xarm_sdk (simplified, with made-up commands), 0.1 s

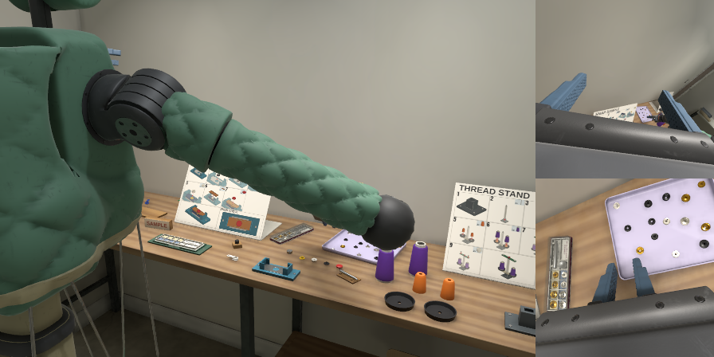R 784 -426 110, 57 -12 -81, -21 -98 0, 25. L 759 457 679, 71 -69 -13, -63 -71 33, 110. Base. Camera -615 -808 711, 87 39 -29, 41 -91 -1
right.set_servo_cartesian([784.1, -425.9, 109.6, -179.9, -35.7, -12.4])
right.set_gripper_position(193)
left.set_servo_cartesian([759.1, 456.7, 678.6, 111.0, -69.5, 26.3])
left.set_gripper_position(850)
base.move(0.0, 0.0, 0.0)

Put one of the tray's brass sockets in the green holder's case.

right.set_servo_cartesian([786.7, -428.6, 106.7, -179.9, -35.7, -12.6])
left.set_servo_cartesian([758.8, 456.7, 678.8, 110.8, -69.6, 26.4])
